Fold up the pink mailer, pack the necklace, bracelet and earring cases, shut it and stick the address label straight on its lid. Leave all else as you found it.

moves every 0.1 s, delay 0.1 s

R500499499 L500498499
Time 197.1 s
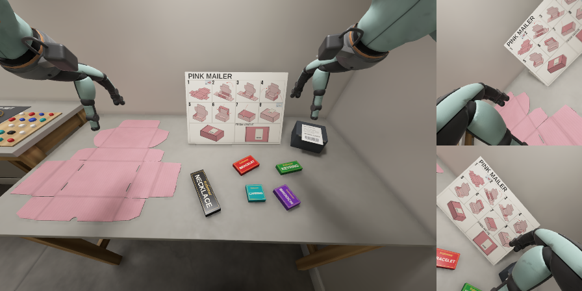C544 R549541326500600500498500600081t513490603i518589604m503590605e613521269 L442543318500600500502500400081t513510603i518411604m503410605e382530263

hold
R497500499500500502500
R491502500499501506500
R485504501497501511500e497505506
R479506501495501515500e498508507
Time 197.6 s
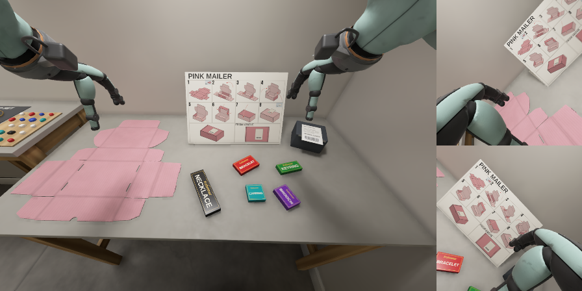C544 R546542327494600498499502600081t513490603i518589604m503590605e612522270 L442542319500600500502500400081t513510603i518411604m503410605e382530263

R474506500494503519500e497510509
R469506499491504524500e497513510
R463506499488505529500e496517512
R460503499484508534500e496519512
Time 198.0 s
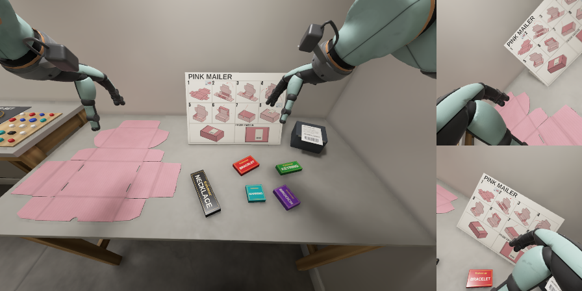C544 R533546327462592488501514599081t513490603i518589604m503590605e611526273 L442543319500600500502500400081t513510603i518411604m503410605e382530263

R458498498480510538500e496522512 L500499499
R458492498474512542500e496525512
R461485501468515546500e495528512
R467478506461517549500e495532511
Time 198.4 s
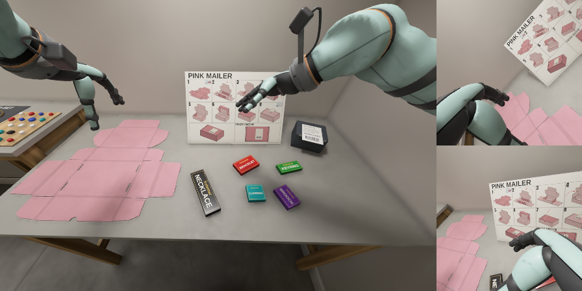C544 R513542326416547473499548588081t513490603i518589604m503590605e609534278 L442542318500600500502500400081t513510603i518411604m503410605e382529262

R477473514454518552500e496537509
R490472524448519554500e496539507
R505475536442519556500e496542504
R521483546436517559500e495544502
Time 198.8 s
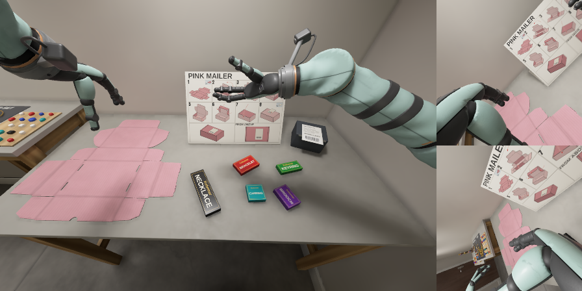C544 R504529335408460499463584540081t513490603i518589604m503590605e608548281 L442542318500600500502500400081t513510603i518411604m503410605e382529262

R536496554433516563500
R543507558433514566500
R537511552439511567500
R521511540447509564500
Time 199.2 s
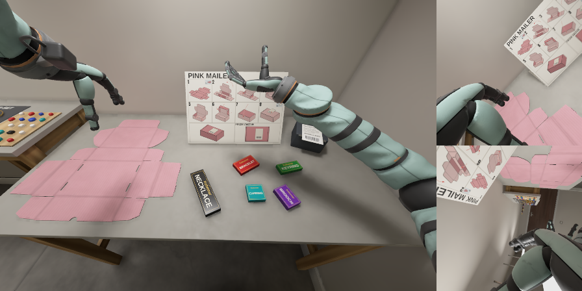C544 R521527362475438575404526490081t513490603i518589604m503590605e605566281 L442542318500600500502500400081t513510603i518411604m503410605e382529262

R502511527453507559500e462525514
R487515517456506553500e457518516
R482522510457506547500e456516515
R487531506457508541500e460513511
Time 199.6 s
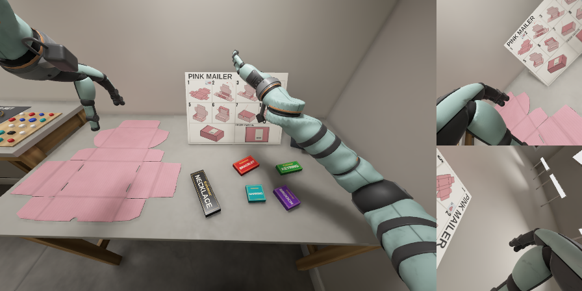C544 R523537375513503599419443512081t513490603i518589604m503590605e591578287 L442543318500600500502500400081t513510603i518411604m503410605e382530262

R500537505458511534500e468509507
R514539502460514527500e476506504
R523540498462515521500e483505503
R524539494464514516500e486503502
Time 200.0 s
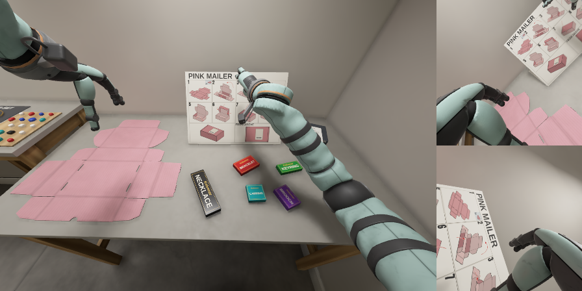C544 R525556376512566574458436564081t513490603i518589604m503590605e577582290 L442543318500600500502500400081t513510603i518411604m503410605e382530262

R521536488466511512500e487502501
R517531484469509509500e489502501
R513527482473506506500
R511522482477504505500
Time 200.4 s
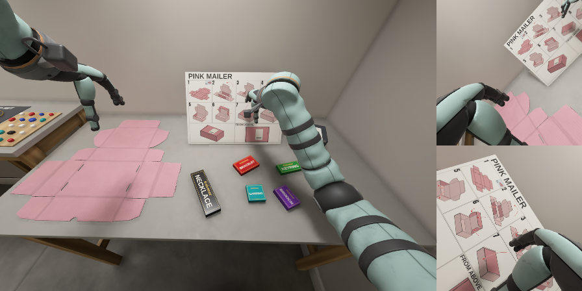C544 R533573370506595532479470593081t513490603i518589604m503590605e572584290 L442543318500600500502500400081t513510603i518411604m503410605e382529262

R510517483480503503500
R508513484483502502500
R506509487487501501500
R505506490490500501500
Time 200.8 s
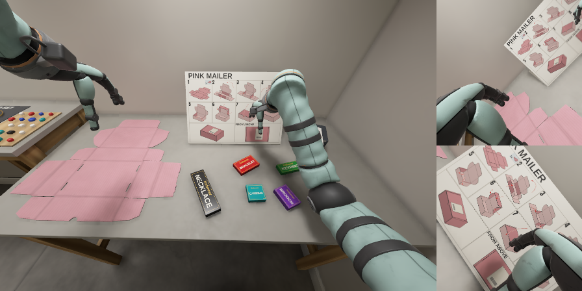C544 R536581362502600504484497599081t513490603i518589604m503590605e569586290 L442542318500600500502500400081t513510603i518411604m503410605e382529262

R504504492493500501500
R503502495496500500500
R502500497
R501498498499500500500
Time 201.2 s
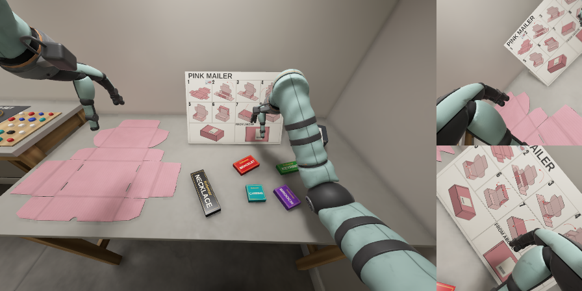C544 R537583359501600494483506598081t513490603i518589604m503590605e568586290 L442542318500600500502500400081t513510603i518411604m503410605e382529262

hold
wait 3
R500498498
R501497497
hold
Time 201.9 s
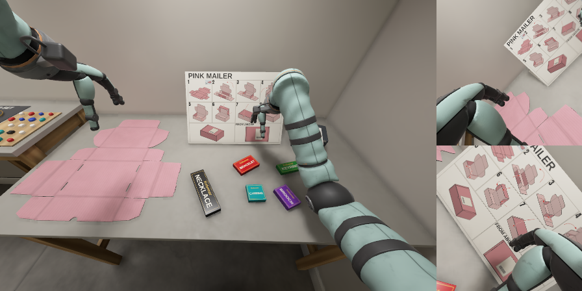C544 R537583359501600494483506598081t513490603i518589604m503590605e568585290 L442542318500600500502500400081t513510603i518411604m503410605e382529262

hold
hold
L501499499
R500500499e499497497 L501500499e501500501
Re500493494 Le500497499
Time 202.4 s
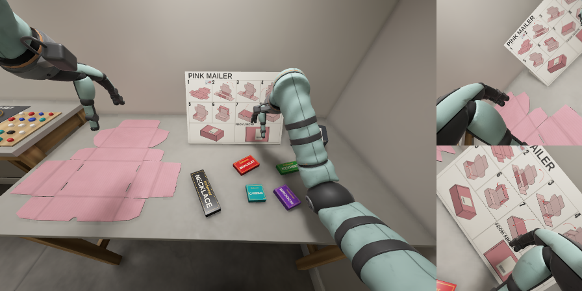C544 R538583359501600494484506598081t513490603i518589604m503590605e568586290 L442543318500600500502500400081t513510603i518411604m503410605e382530262

Re502489491 Le500494498
Re503487489 Le500493497
Re503484488 Le500492496
Re503484489 Le500492496
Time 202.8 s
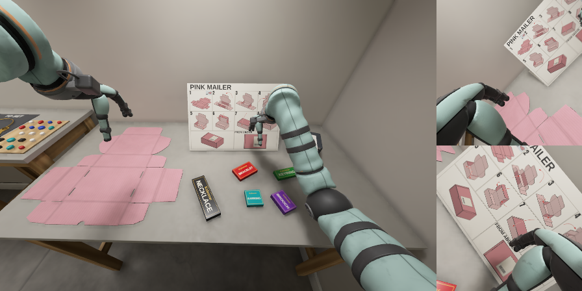C542 R537591364501600494483506598081t513490603i518589604m503590605e569590291 L442551323500600500502500400081t513510603i518411604m503410605e382535265

R501500499e502484489 Le500493497
R501499499e501485491 L501499499e500494498
Re501487493 L501498499e501494498
R501499498e501491495 L501498499e501496499
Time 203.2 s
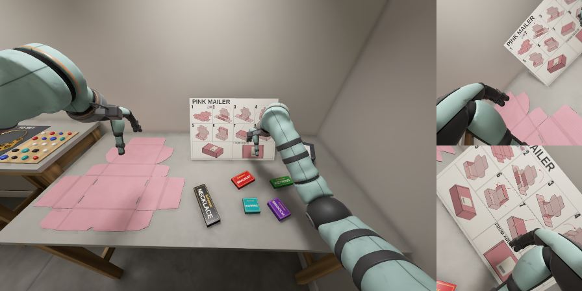C539 R537602370501600494484506598081t513490603i518589604m503590605e570593292 L441562329500600500502500400081t513510603i518411604m503410605e381541269

R501497499e500494498
R500498499e499497500
hold
hold
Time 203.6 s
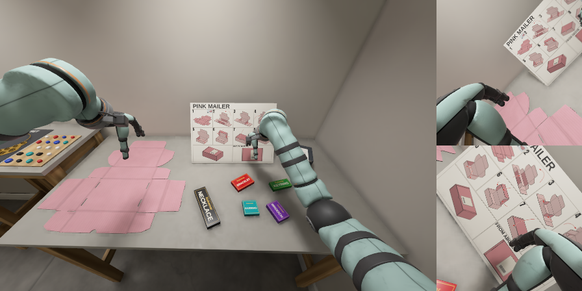C539 R537604371501600494483506598081t513490603i518589604m503590605e570593292 L442564330500600500502500400081t513510603i518411604m503410605e381542269

hold
R501497498
B500504500
B500512499
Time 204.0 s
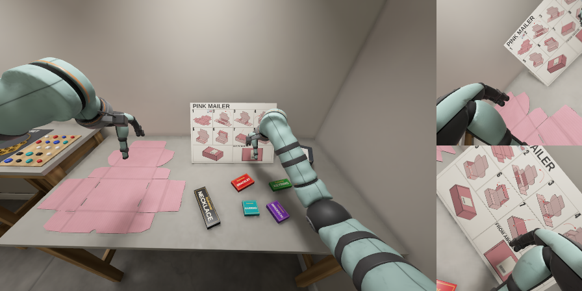C539 R537604371501600494483506598081t513490603i518589604m503590605e570593292 L442564330500600500502500400081t513510603i518411604m503410605e381542269

B499522499
B499531498
B499539498
B499546498
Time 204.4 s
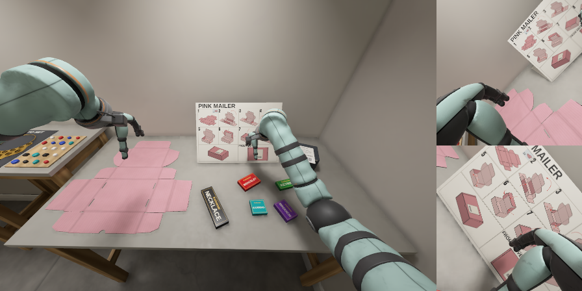C539 R537604371501600494483506598081t513490603i518589604m503590605e570593292 L441563330500600500502500400081t513510603i518411604m503410605e382542269

B499553497
R500498499 B499558497
L498499499 B499562497
B499565497
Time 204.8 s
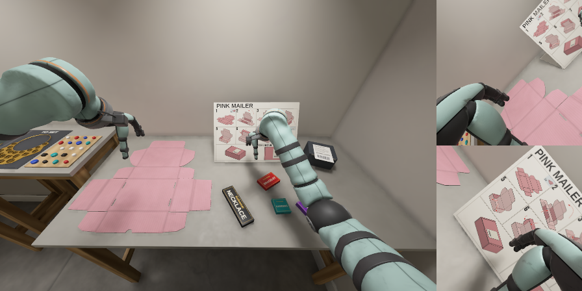C539 R537604371501600494483506598081t513490603i518589604m503590605e573593292 L441563330500600500502500400081t513510603i518411604m503410605e384542269

B499567496
B498568496
B498568496
B499565497
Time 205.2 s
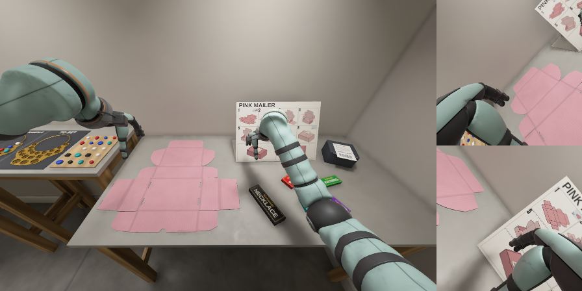C539 R537604371501600494483506598081t513490603i518589604m503590605e570593292 L441564330500600500502500400081t513510603i518411604m503410605e381542269

B499562497
B499556497
B499551497
B499544498
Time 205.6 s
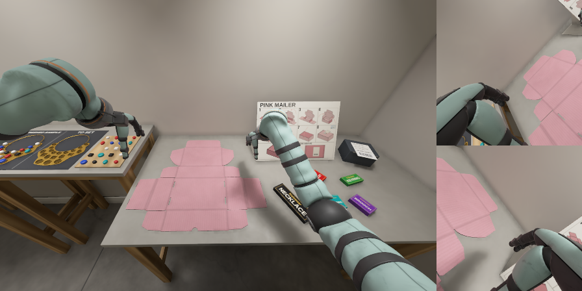C539 R538604371501600494483506598081t513490603i518589604m503590605e574593292 L442564330500600500502500400081t513510603i518411604m503410605e385542269

B499537498
B499528499
B499519499
B500510499
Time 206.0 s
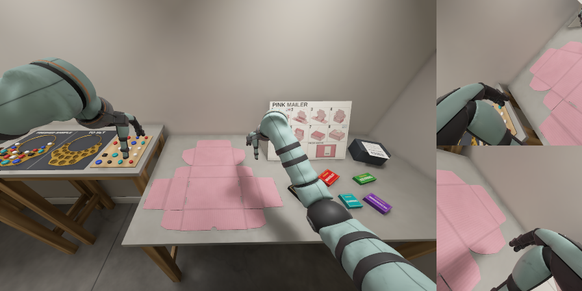C539 R538604371501600494484506598081t513490603i518589604m503590605e572593292 L442564330500600500502500400081t513510603i518411604m503410605e383542270

hold
hold
hold
hold
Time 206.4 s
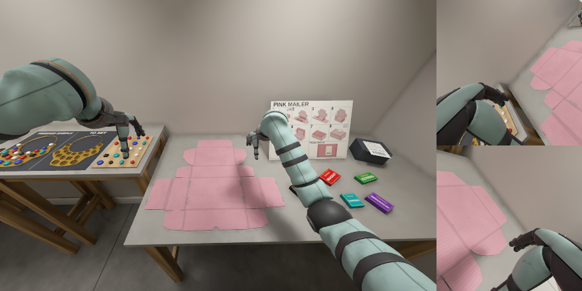C539 R538604371501600494484506598081t513490603i518589604m503590605e570593292 L442563330500600500502500400081t513510603i518411604m503410605e381542269

hold
hold
hold
hold
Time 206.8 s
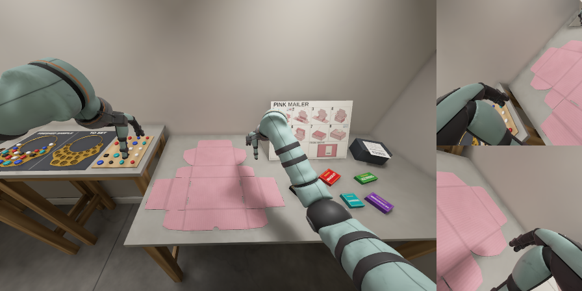C539 R537604371501600494483506598081t513490603i518589604m503590605e570593292 L441564330500600500502500400081t513510603i518411604m503410605e381542269

R502504499 L505512507500501500500
R502510498 L509526517499502500500
R502513498 L511536524499503500500
R502514499 L513543528499504500500
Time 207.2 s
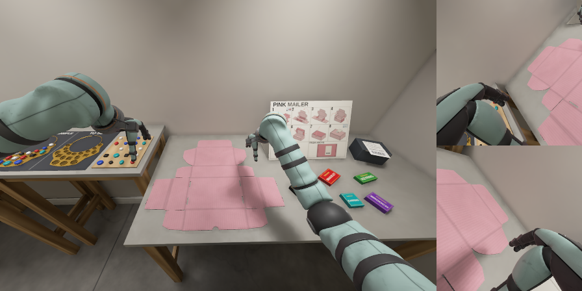C539 R538608370501600494484506598081t513490603i518589604m503590605e570595291 L444574337500600498499498400081t513510603i518411604m503410605e384549274

R502515499 L514547529499504500500
R502517498 L514547529499504500500
R502519498 L514546529500503500500
R502520498 L514545530500503500500
